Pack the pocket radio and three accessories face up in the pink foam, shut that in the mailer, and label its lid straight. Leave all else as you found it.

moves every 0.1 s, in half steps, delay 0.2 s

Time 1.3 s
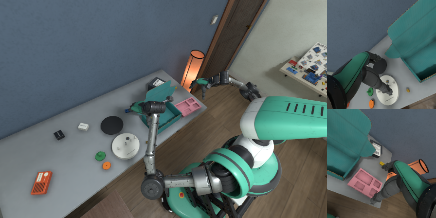C551 R583672431500600500438500578096t515488623i521606624m504606625r487607622l472604602e672662436 L496669372500600500562500422096t515512623i521394624m504394625r487393622l472396602e515679291

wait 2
Ri501500500r500489501l500498501
Ri502500500m501500500r500458494l502476507
Ri502500500m502500500r502437467l506446496
Rm502500500r503449447l507439468
Rr502477457l505462455
Rl501489465
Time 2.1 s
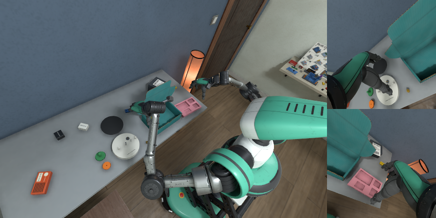C551 R583672431500600500438500578096t515488623i523605624m505606625r488562613l474577609e672662436 L496669372500600500562500422096t515512623i521394624m504394625r487393622l472396602e515679291

Rr500500496l500500486
Ri501498501r500501495l500501494
R509516513t500506501i500491501m500494500
R522542537500502500500t500511501i500486501m500488500
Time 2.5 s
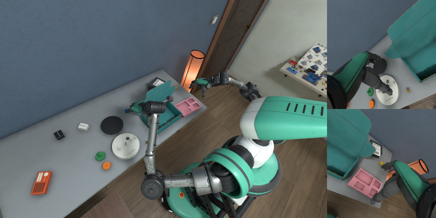C551 R583672431500600500438500578096t515488623i523606624m506606625r490539571l478538563e672662436 L496669372500600500562500422096t515512623i521394624m504394625r487393622l472396602e515679291

R528562547500504500500t500511501i500488500m500488500
R527574543500504500500t500512500i500490500m500488500
R523580535t500513500i500489500m500488500
R521582532500502500500t500512500i500489500m500488500
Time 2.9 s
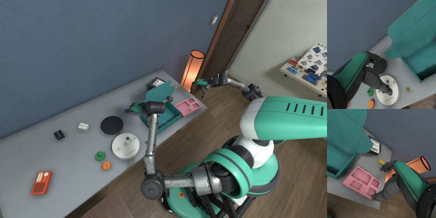C551 R587680437500600500439500579081t515498624i523592626m506596625r490540566l478539560e679665435 L496670372500600500562500422096t515512623i521394624m504394625r487393622l472396602e515679291

R517578528500504500500t500513500i500489500m500488500
R514572525t500511500i500488500m500488500
R512554519t500510500i500495500m500489500
R506530510t500508500i500495500m500495500
